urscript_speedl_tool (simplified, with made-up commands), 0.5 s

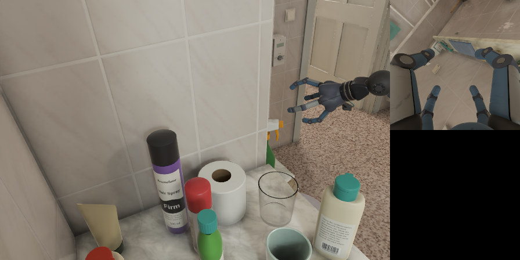R 318 493 879, -67 49 56, -68 -8 -73, 107, tips 0 -62 147, 61 0 147, 0 61 147, -61 0 147. Base. Camera 1623, -5 54 84, 100 10 0

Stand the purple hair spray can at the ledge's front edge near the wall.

speedl(in_tool([-0.104, 0.097, -0.104, -0.33, -0.53, 1.01]), a=5)
rq_move(73)
set_thumb([0.000, 0.000, 0.000])
set_index([0.000, 0.000, 0.000])
set_middle([0.000, 0.000, 0.000])
set_ring([0.000, 0.000, 0.000])
set_base([0.000, 0.000, 0.000])
